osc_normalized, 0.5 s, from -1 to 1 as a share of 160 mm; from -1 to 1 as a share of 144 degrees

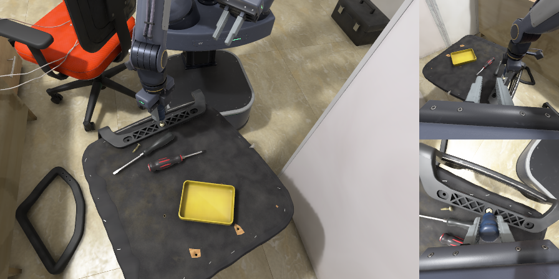R 448 -273 626, 0 0 -100, -67 74 0, 30. L 399 -77 837, 56 -59 -57, -73 -69 0, 26. Camera 943 -277 1275, -48 17 -86, 25 97 6

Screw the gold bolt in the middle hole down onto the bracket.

[-0.001, 0.000, 0.027, 0.001, 0.000, -0.289, 1.00, 0.000, 0.000, 0.000, 0.000, 0.000, 0.000, 0.52]
